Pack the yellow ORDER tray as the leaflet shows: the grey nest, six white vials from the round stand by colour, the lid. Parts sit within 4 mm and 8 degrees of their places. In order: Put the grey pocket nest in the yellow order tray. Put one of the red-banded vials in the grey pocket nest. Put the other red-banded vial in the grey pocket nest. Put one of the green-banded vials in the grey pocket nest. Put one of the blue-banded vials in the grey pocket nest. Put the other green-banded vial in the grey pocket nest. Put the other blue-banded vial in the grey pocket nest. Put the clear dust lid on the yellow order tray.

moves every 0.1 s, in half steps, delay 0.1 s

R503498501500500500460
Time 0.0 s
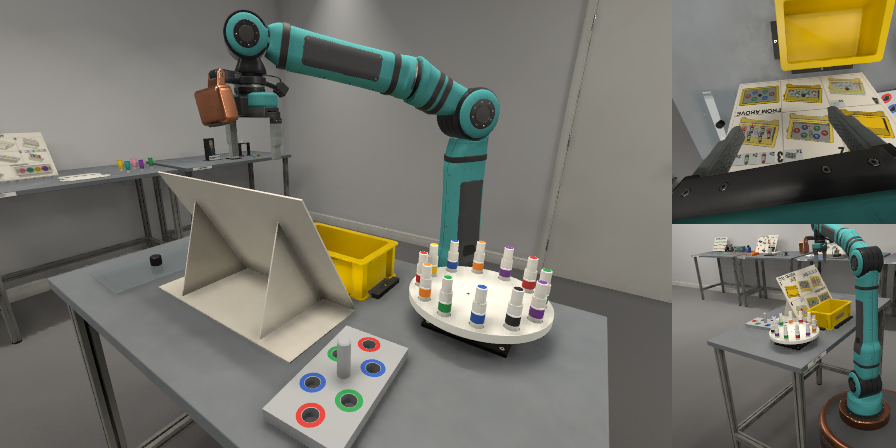C518 R450523435500600500588500453110

R514498488500500500460
R531502469500500500460
R557504442500500500470
R579508420500502500500
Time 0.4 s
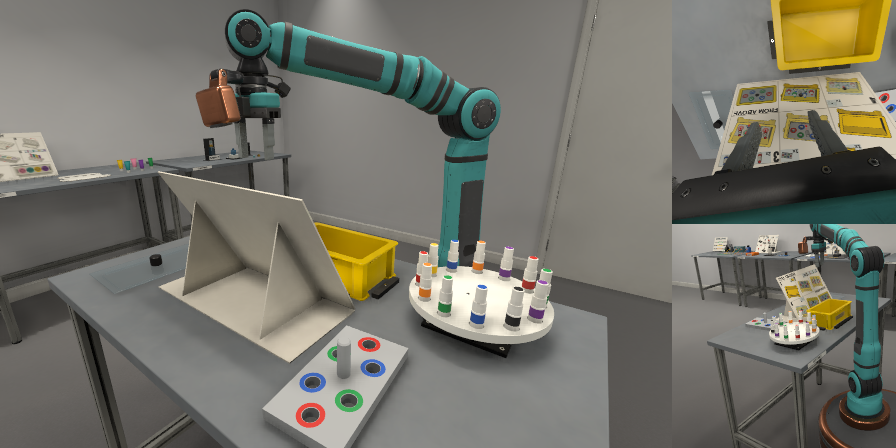C518 R454524430500600500588500453050

R593510404
R600512395
R603512392
R604512393498502501500
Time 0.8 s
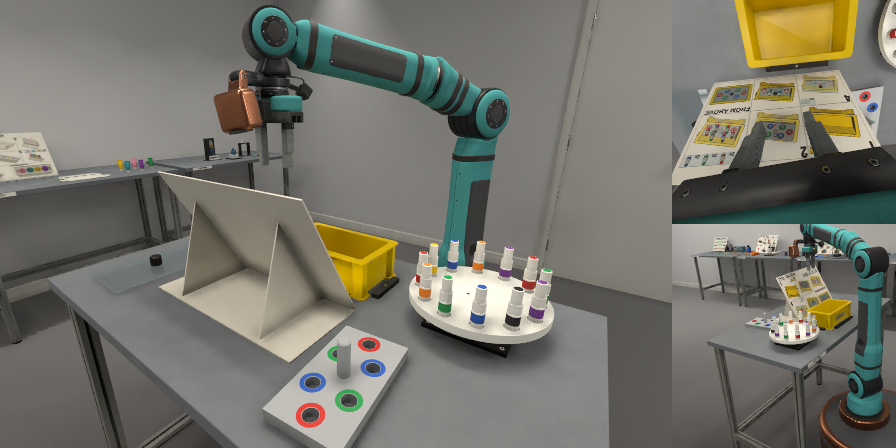C518 R469526414500600501588500452050

R603512392
R602512390
R600512386497502499500
R594514385
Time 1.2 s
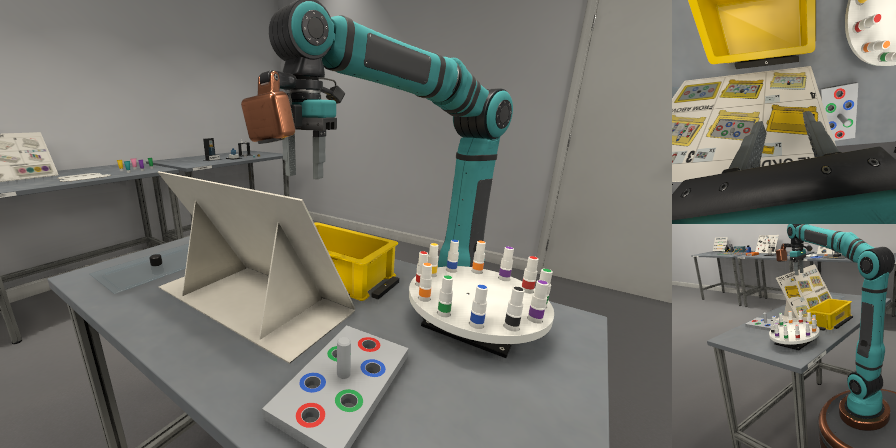C518 R485528396499600501587501451050

R587514380499502498500
R580514375499502498500
R564514367
R546514363497502499500
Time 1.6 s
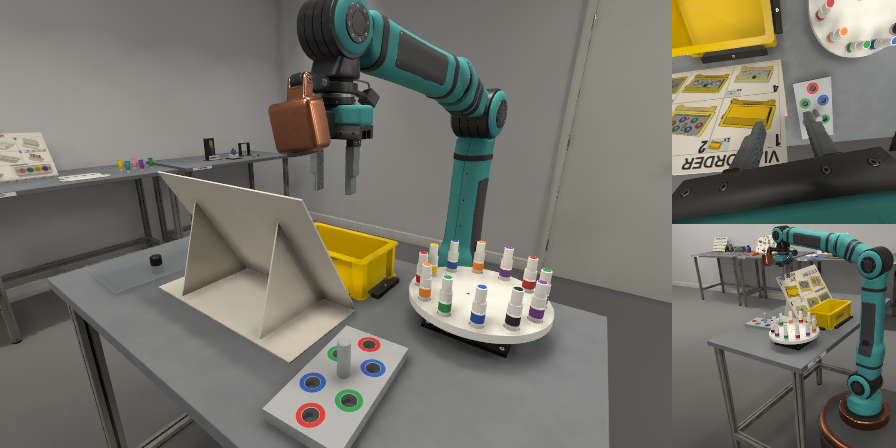C518 R498530376500600501587501450050

R527530367
R510554376
R501586397499502498500
R496612422
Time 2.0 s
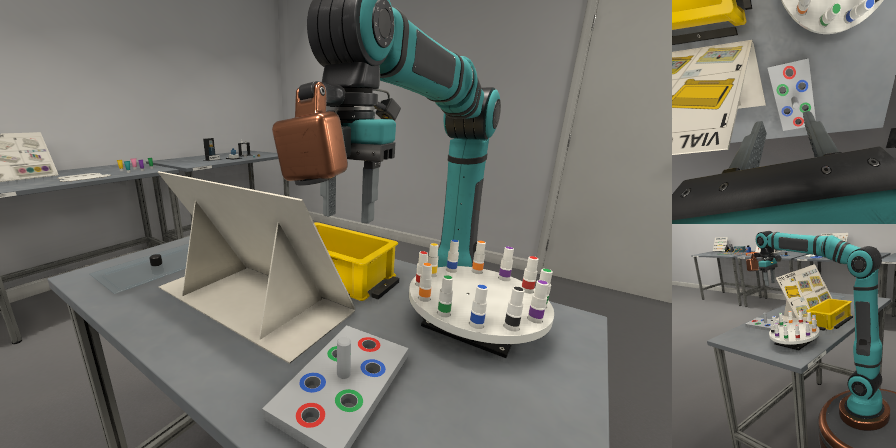C518 R500538356500600501586500450050

R497632449
R499642469498502501500
R500632484498502501500
R501612493
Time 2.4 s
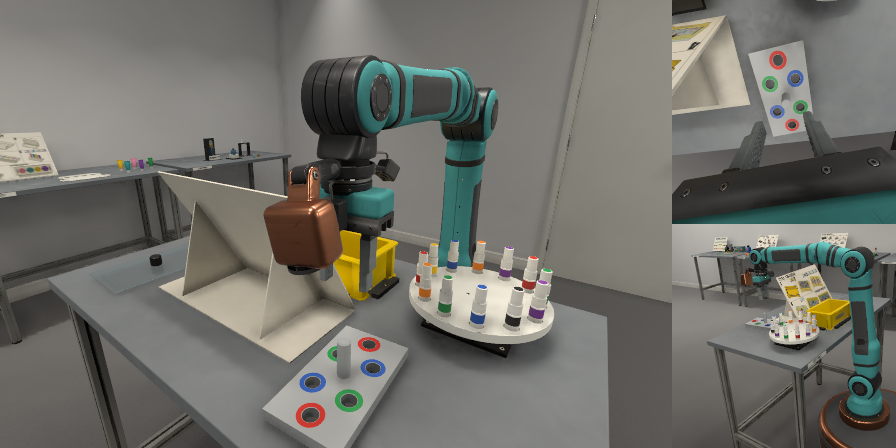C518 R500560348500600501586500449050

R499578498
R500544500
hold
hold
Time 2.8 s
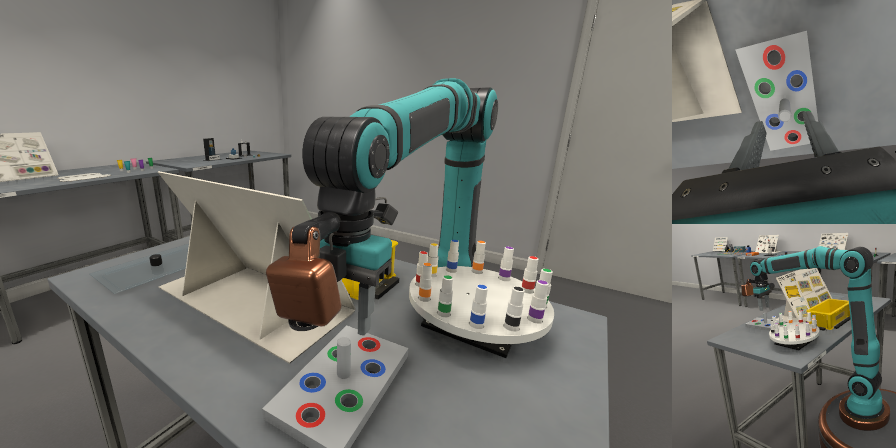C518 R499570348500600500586500448050

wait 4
R502496504
hold
hold
R501496502
hold
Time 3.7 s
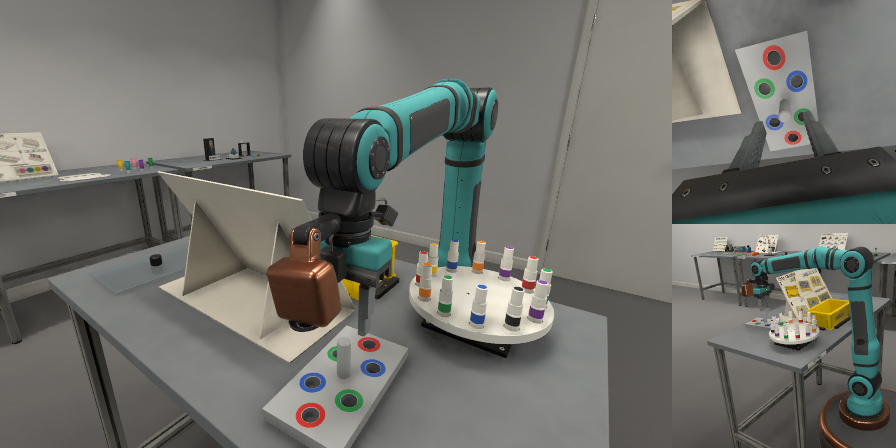C518 R499570348500600500586500448050

hold
R501500502
R500516500
R501534497500502500500
R500554496
R501566497
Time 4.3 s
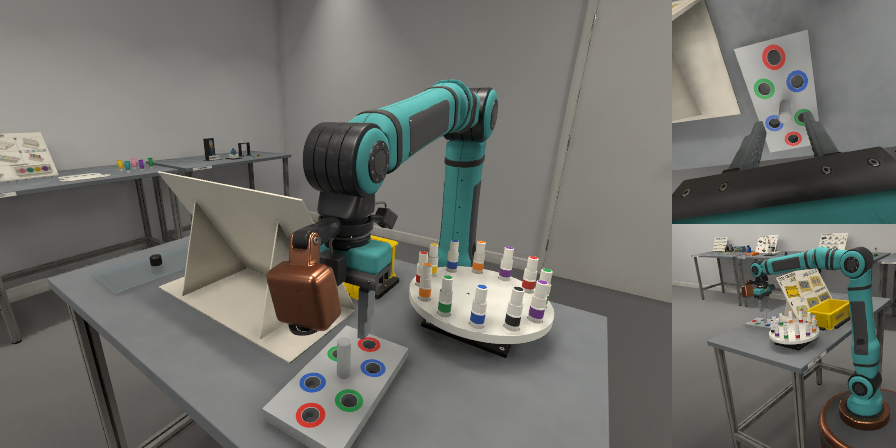C518 R499573348500600500585500448050

R500568500
R501560502
R501540502
hold
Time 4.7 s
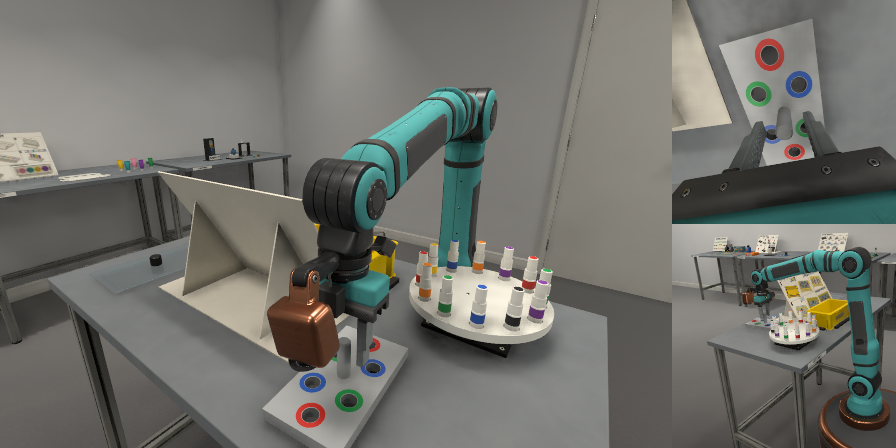C518 R499584347500600500585500447050

hold
R501498502500500500460
R501498502500500500460
R501498502500500500461
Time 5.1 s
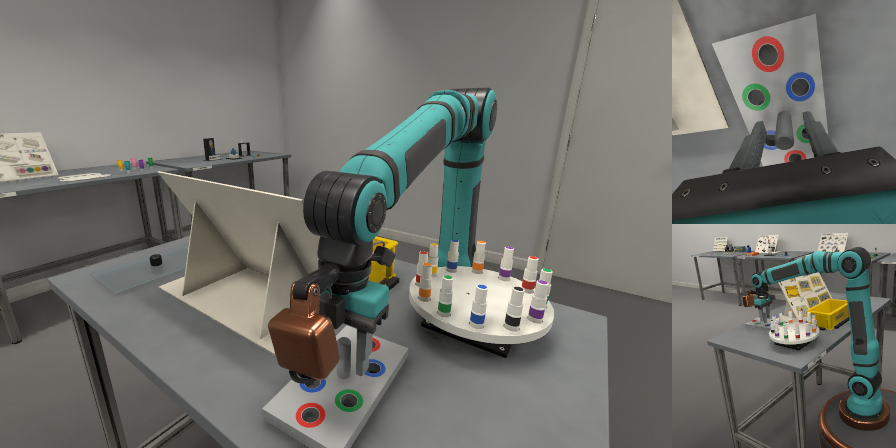C518 R499586348500600500585500448028

hold
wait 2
R501470502
R502440504
R508400511
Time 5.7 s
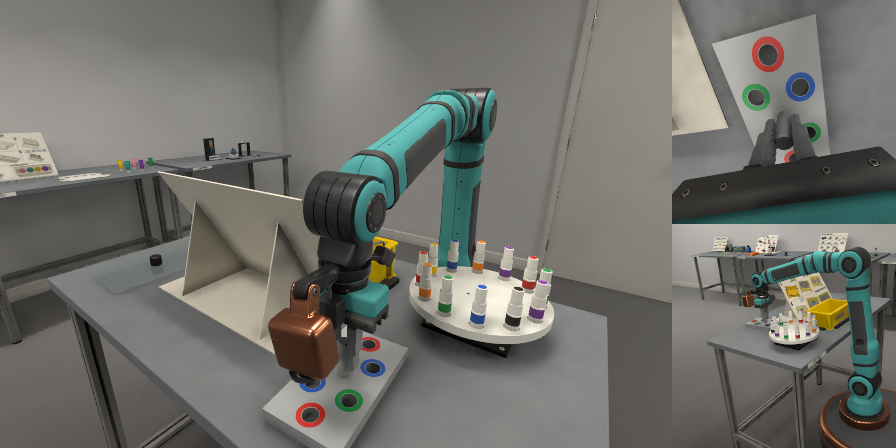C518 R499584348500600500585500448019

R517374523498498501500
R529366537500488500500
R540370549500474500500
R551386561500462500500
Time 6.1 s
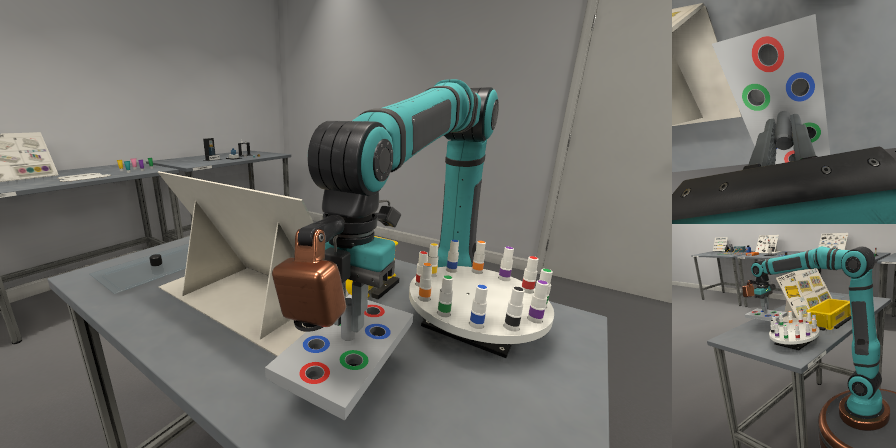C518 R501568350500600500586500449019

R561400569500454500500
R566416583500452500500
R568428591500450500500
R563444602500450500500
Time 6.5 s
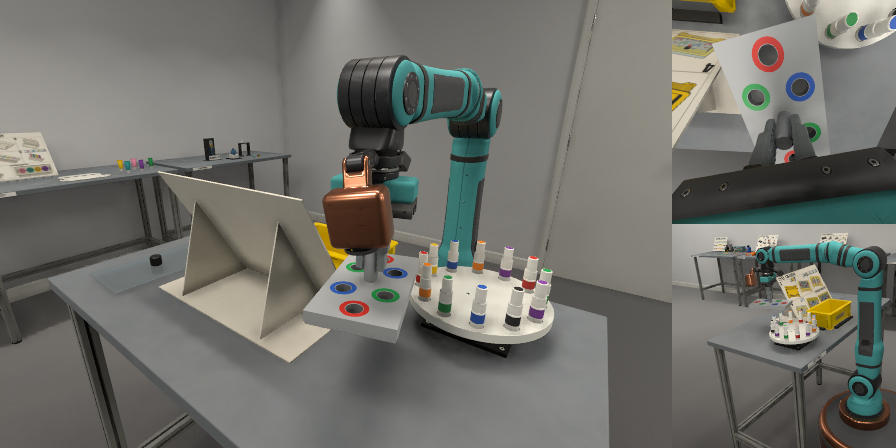C518 R511550362499600500596500474019

R556458611500448500500
R547472620502448499500
R545484624502448499500
R543494625502450499500
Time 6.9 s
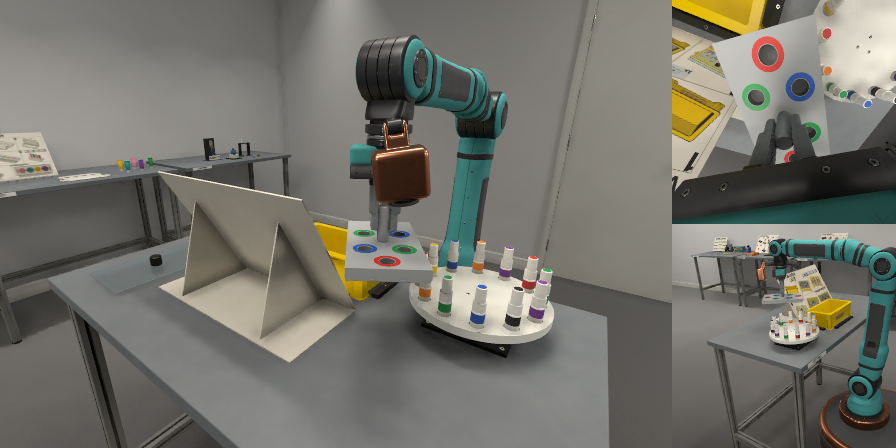C518 R515543382500600500600501503019

R544500626500450500500
R547506627500450500500
R552510624502448499500
R557514621502448499500
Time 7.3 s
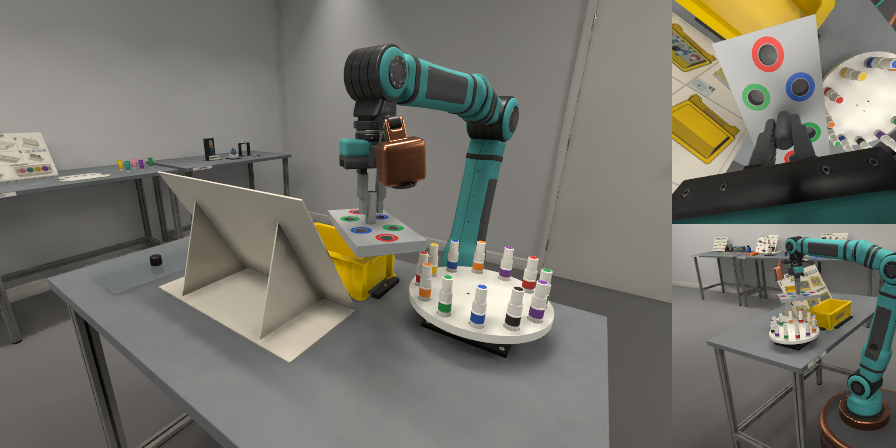C518 R510544402500600499595500531019

R564514618502448499500
R571518614502450499500
R579524607502450499500
R585536597502450499500
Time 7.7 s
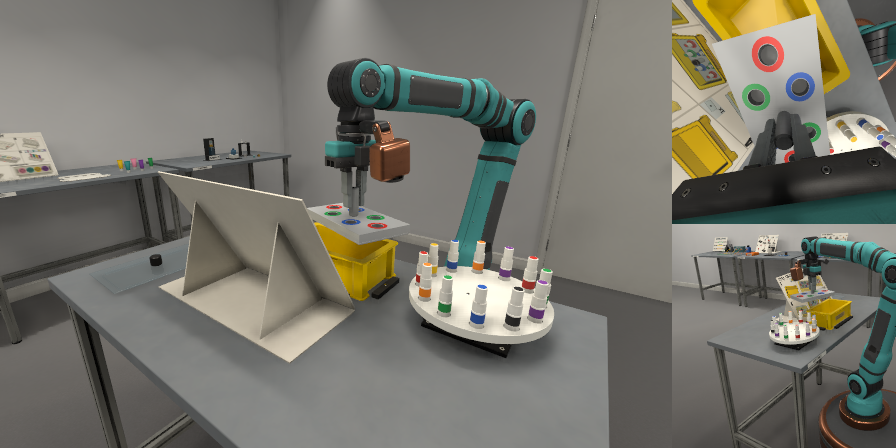C518 R503546422500600499582500557019

R585548586502450499500
R572558561502458499500
R552560538502466499500
R528546519
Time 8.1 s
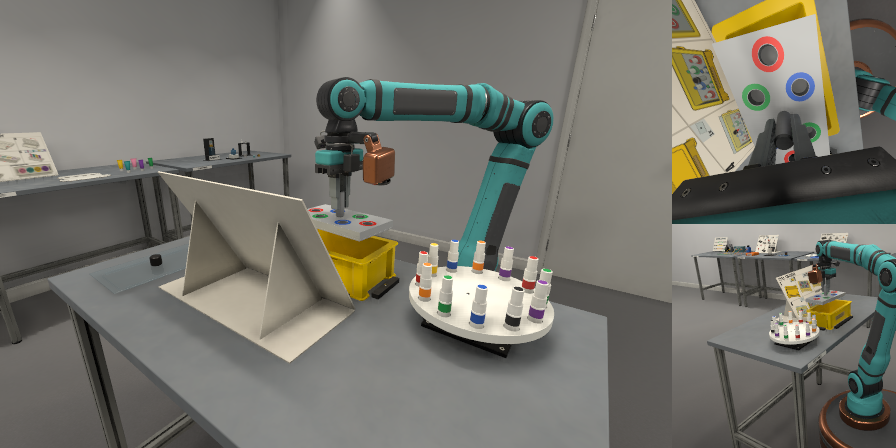C518 R496554439500600499564501577019

hold
hold
hold
hold
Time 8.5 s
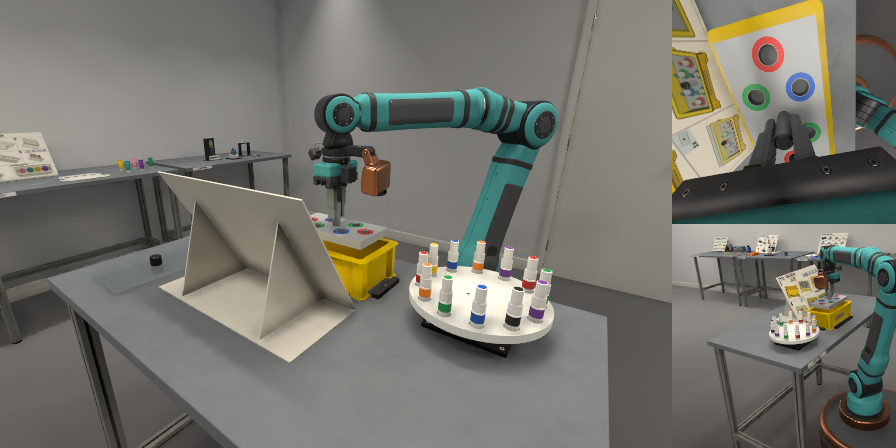C518 R495559441500600500559500581019

R502516499
R502534499500498500500
R500556500
R500568500
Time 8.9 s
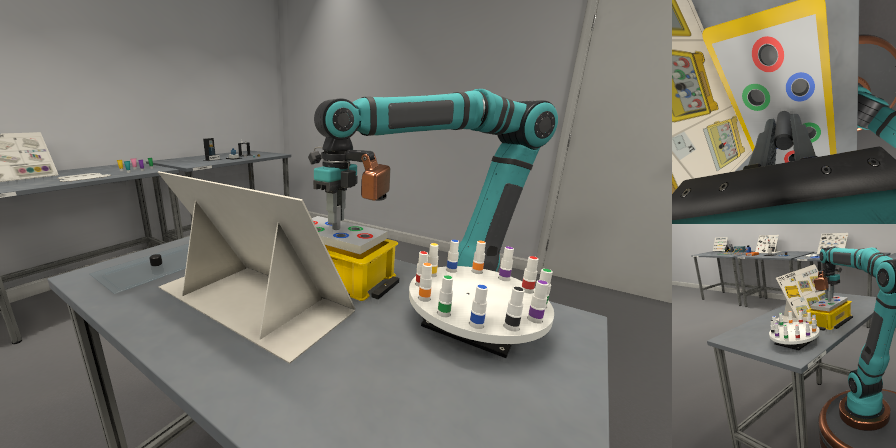C518 R495564441500600500559500581019

R502578499
R502580499
R502576499
R502570499
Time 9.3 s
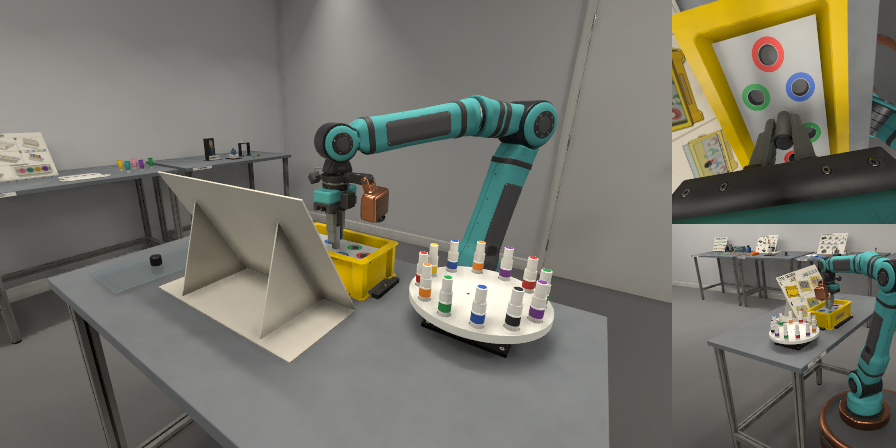C518 R495577441500600500559500581019

R504554498
R504536498
hold
hold
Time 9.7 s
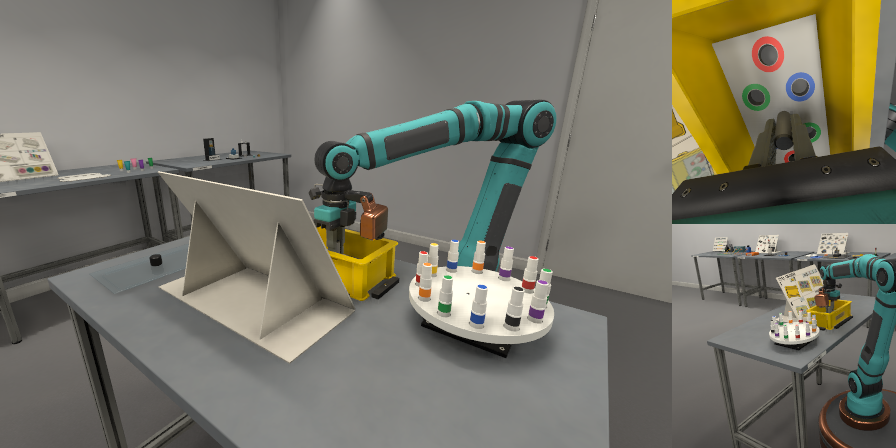C518 R495585441500600500559500581019

hold
hold
R501500497500500500521
hold
R502500499
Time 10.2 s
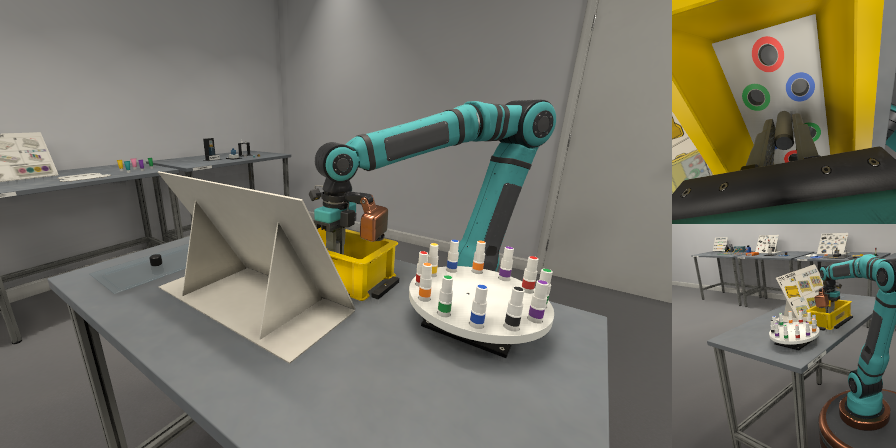C518 R495585441500600500559500581040

hold
hold
hold
R502476499500502500496
R501456497500506500500
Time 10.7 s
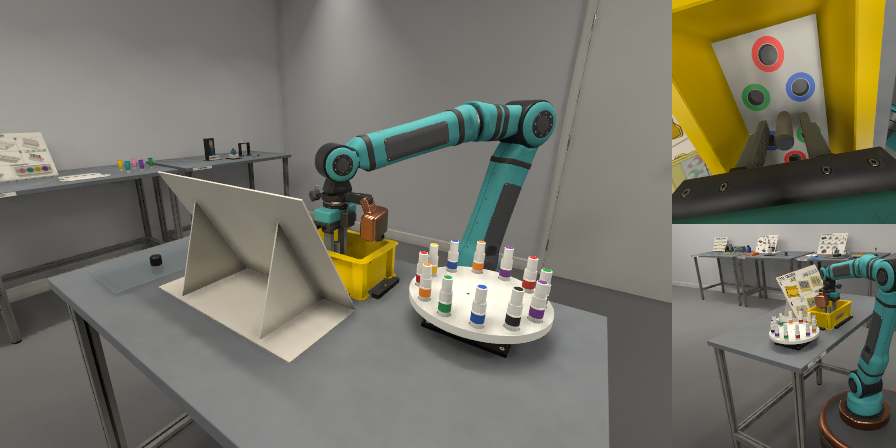C518 R495585441500600500559500581036

R495438491500518500500
R489432483500532500500
R482436471500542500500
R477444462500546500500
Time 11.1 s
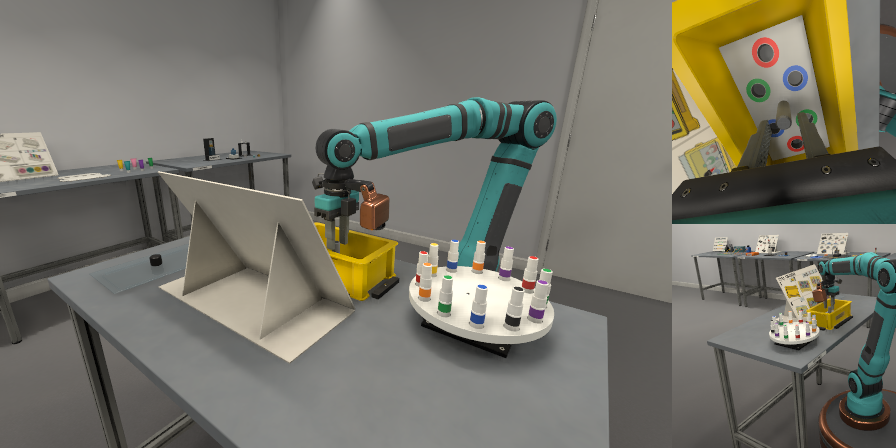C518 R497575439500600500570500572036

R476454452498548501500
R477460444498548501500
R478464439498548501500
R482468434500548500500
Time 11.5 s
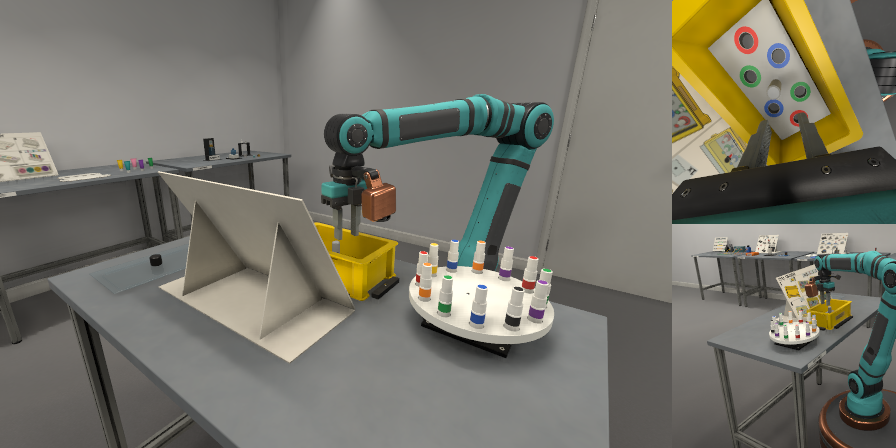C518 R503568433500600500586500551036

R486472432501548502500
R489476431501548502500
R494478430498548501500
R498480430498548501500
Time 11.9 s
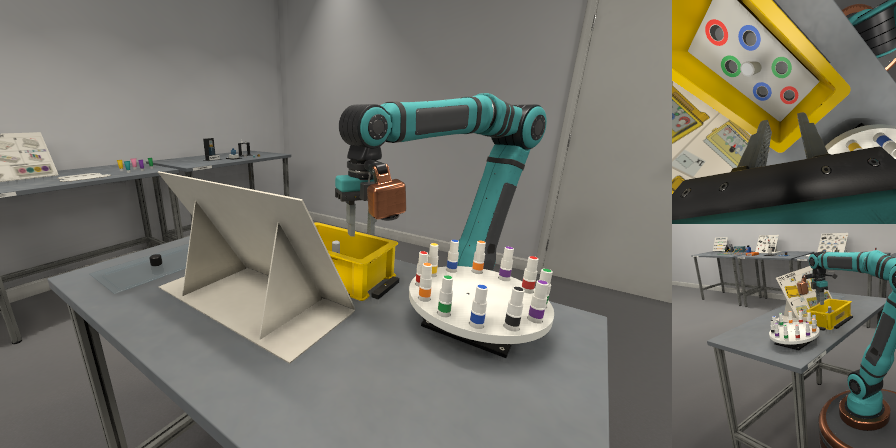C518 R512564425499600501597500525036

R505480429498548501500
R509480429498546501500
R514480429498546501500
R519480430498548501500
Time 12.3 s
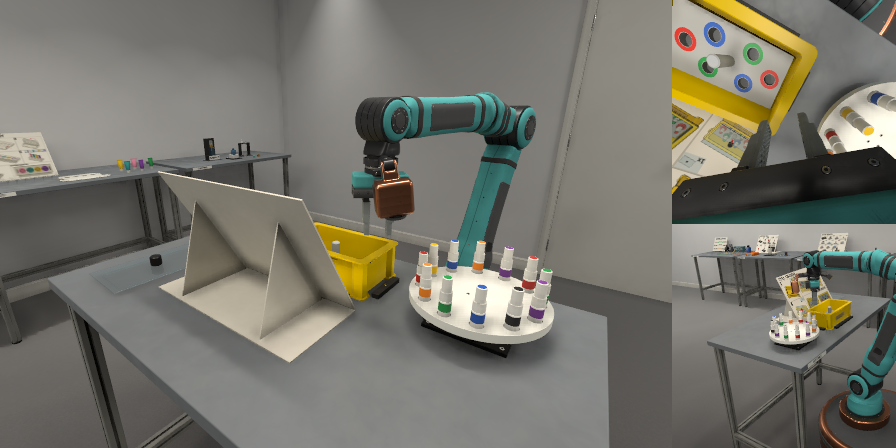C518 R520561417499600500600501499036

R523482433498548501500
R528482435497548499500
R533484434497548499500
R536486437499548498500
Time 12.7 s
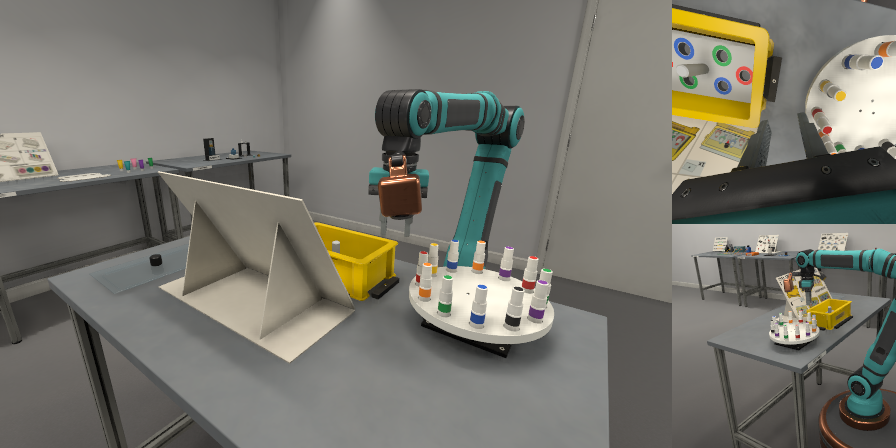C518 R528558409500600500596500472036

R542492439500548500500
R543498445500546500500
R539508458500540500500
R529516473499530498500
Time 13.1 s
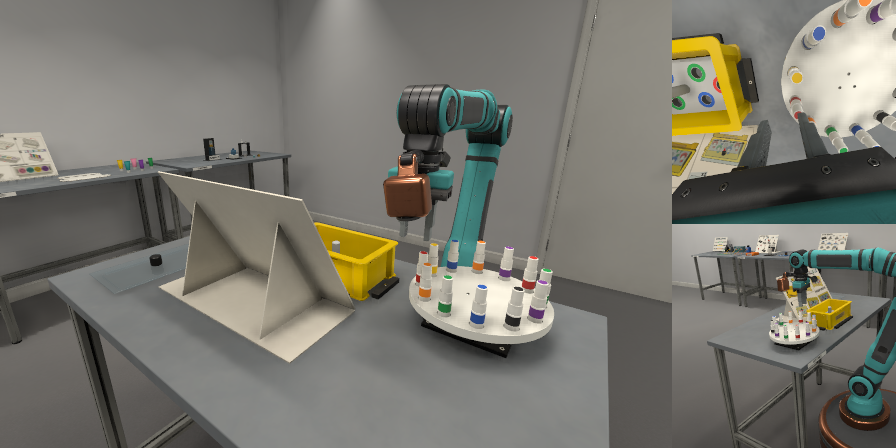C518 R535557401499600501587501450036

R517516486499518498500
hold
hold
hold
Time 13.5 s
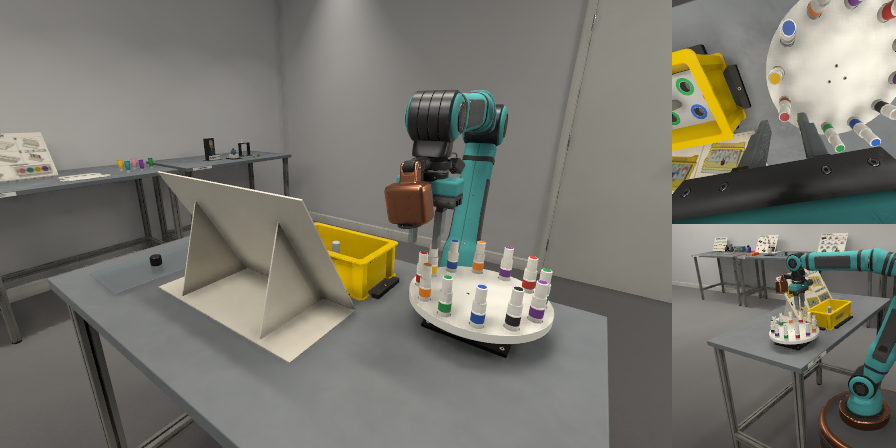C518 R538560398500600500581500441036

hold
R502518504
R502536504
R502552504
R501554502
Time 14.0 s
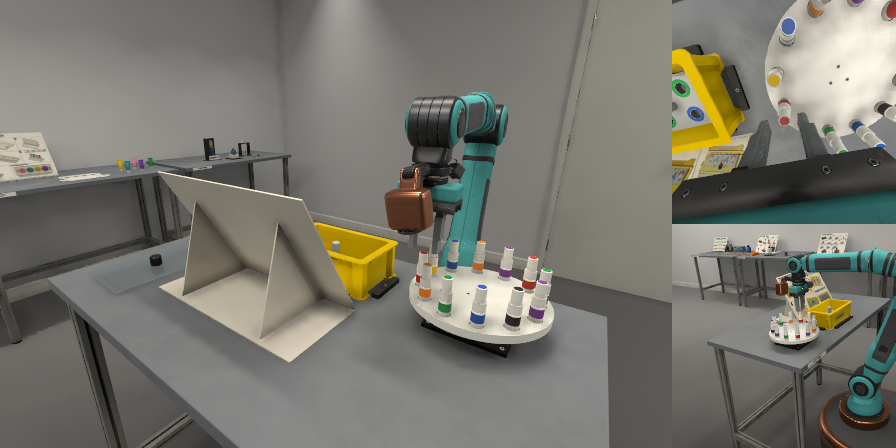C518 R538564399500600500581500441036

R501540502
hold
hold
R501500502498502501464
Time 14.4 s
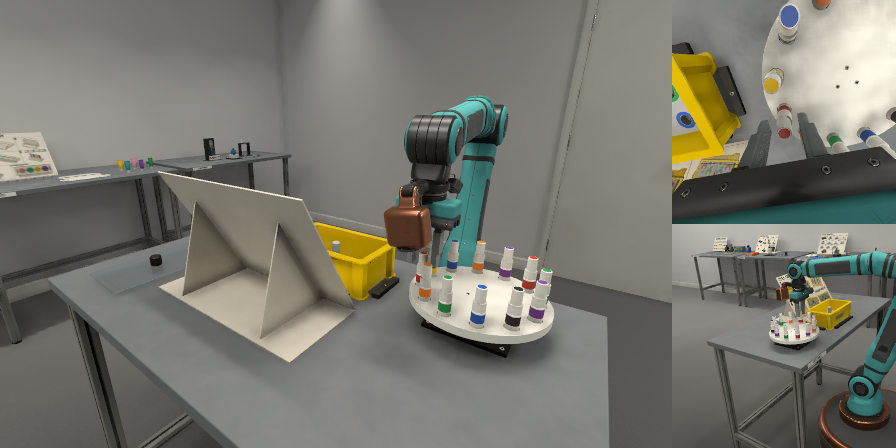C518 R538570399500600500581500441036

R501498502
hold
R501498502500500500500
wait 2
R501470502
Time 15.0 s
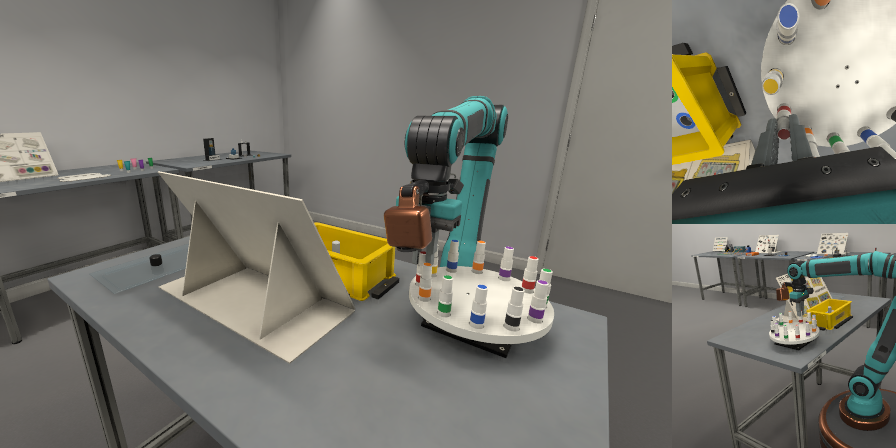C518 R538570399500600500581500441015

R496444505
R471420523
R440418544
R411436567
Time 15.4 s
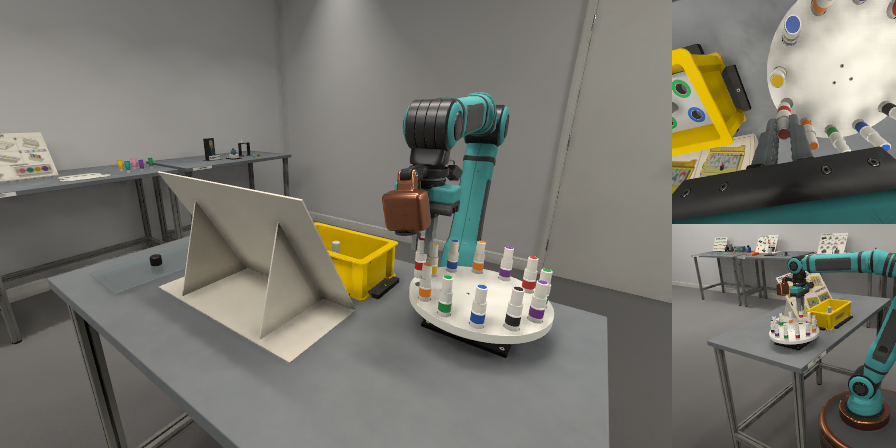C518 R535560401500600500581500441015

R393460579
R383484587
R377498588
R375504589
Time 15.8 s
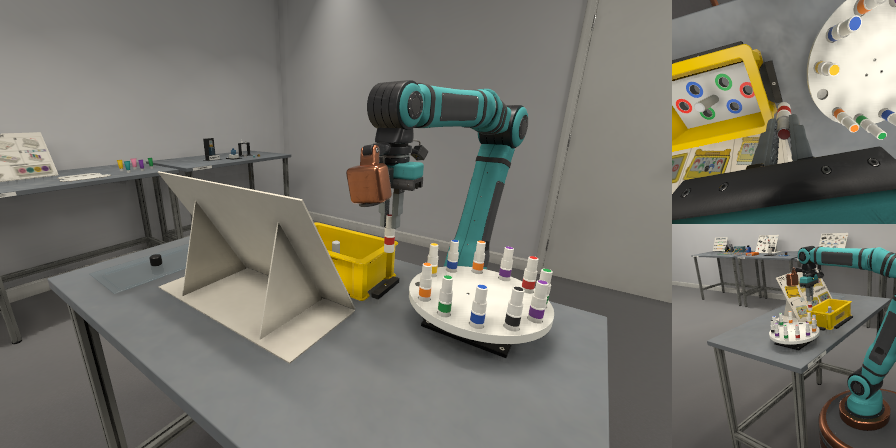C518 R519555416501600499581499441015

R374508591
R374508591
R374510591
R376514590
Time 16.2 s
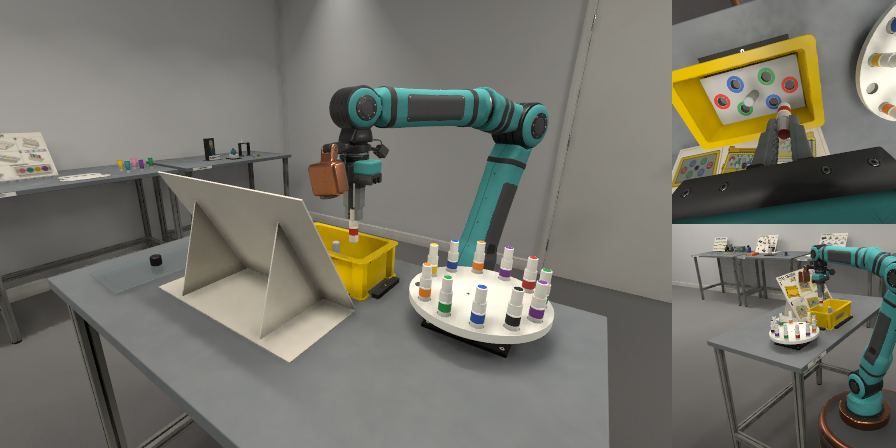C518 R501556433501600499581499441015

R378524589
R384544584
R398564576
R426578556
